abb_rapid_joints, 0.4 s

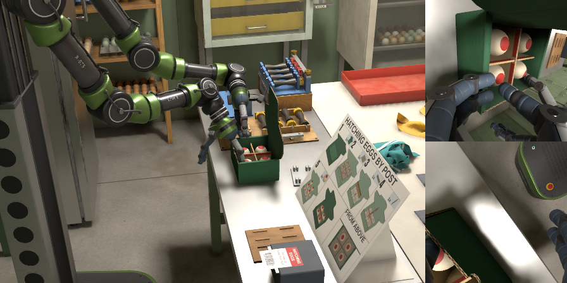R joints -42 20 65 -41 -77 -112, 501 53 52, -6 -16 -98, -92 38 0, 126, tips 0 -72 146, 12 71 147, -12 71 146. L joints 18 21 53 80 -97 72, 576 170 98, 9 -66 -74, 10 -73 67, 4, tips 0 11 145, 12 -10 146, -12 -10 146. Torso joints 742. Base. Camera 540 -1610 1051, -4 87 -48, 100 2 -4
T_ROB_R: MoveAbsJ [-42.5,19.8,64.5,-41.2,-76.8,-111.7], vmax, fine, tool0;
T_ROB_R: g_MoveTo 126.1;
T_ROB_R: Set_thumb [0.0,-72.3,145.6];
T_ROB_R: Set_index [11.5,71.1,146.6];
T_ROB_R: Set_middle [-11.5,70.7,146.5];
T_ROB_L: MoveAbsJ [17.7,21.1,52.7,79.6,-97.0,72.3], vmax, fine, tool0;
T_ROB_L: g_MoveTo 4.1;
T_ROB_L: Set_thumb [0.0,11.1,145.4];
T_ROB_L: Set_index [11.5,-10.1,146.2];
T_ROB_L: Set_middle [-11.5,-10.0,146.3];
Set_torso [742.5];
Set_base [0.0,0.0,0.0];

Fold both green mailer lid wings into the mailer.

T_ROB_R: MoveAbsJ [-42.6,20.5,64.7,-41.1,-77.6,-112.3], vmax, fine, tool0;
T_ROB_R: g_MoveTo 125.7;
T_ROB_R: Set_thumb [0.0,-71.6,145.5];
T_ROB_R: Set_index [11.5,70.8,147.0];
T_ROB_R: Set_middle [-11.5,71.1,146.2];
T_ROB_L: MoveAbsJ [17.6,21.2,52.2,79.5,-96.9,71.8], vmax, fine, tool0;
T_ROB_L: g_MoveTo 10.3;
T_ROB_L: Set_thumb [0.0,11.5,145.9];
T_ROB_L: Set_index [11.5,-14.9,147.9];
T_ROB_L: Set_middle [-11.5,-17.7,148.7];
